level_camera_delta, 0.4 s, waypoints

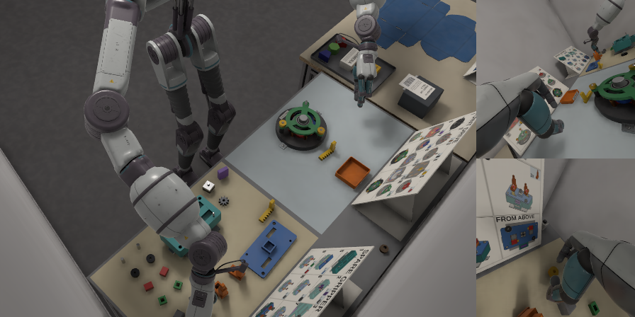R -58 1375 365, -1 100 -2, -28 -2 -96, 20, tips 24 30 134, 26 87 135, 8 54 93. L 469 1281 1119, -1 88 -47, 2 47 88, 18, tips 22 -31 153, 23 -85 155, 9 -54 92. Base. Camera 2249, 2 83 56, 100 -3 0

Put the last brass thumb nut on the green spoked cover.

R500516500500500500501t500500500m500500500 L500499501500500500499t500500500i499499500m500500500 B500500500
